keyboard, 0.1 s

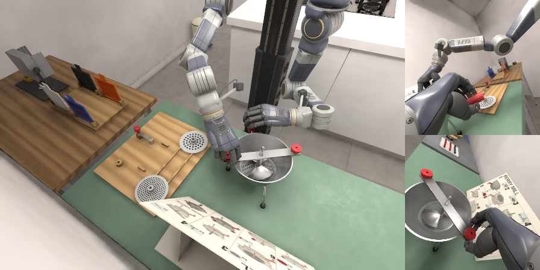R 47 538 377, 0 100 1, 47 0 -88, 31, tips 15 24 124, 24 70 126, 6 70 125, -10 40 62, -21 40 56. L 144 567 554, -70 66 25, 70 70 11, 17, tips 16 -31 124, 21 -63 125, 4 -63 125, -13 -62 122, -28 -61 109. Base. Camera 710, -4 76 65, 100 5 0

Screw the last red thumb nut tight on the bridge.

R> r1 q5 x1 ring 0 0 1 little 0 0 1 L> x15
